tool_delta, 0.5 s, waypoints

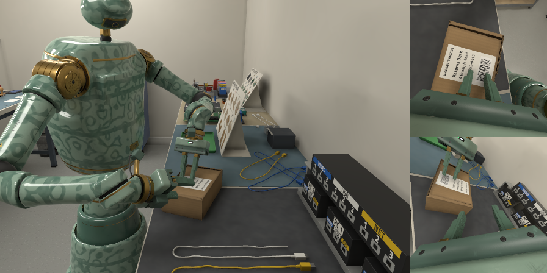R -57 398 693, 65 37 67, 66 -71 -24, 60. L -52 454 888, -15 88 -45, -95 1 32, 26. Base. Camera 1340, 1 34 94, 100 -2 0

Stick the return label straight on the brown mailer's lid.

R500500500 L504503461499500500534 B500500500
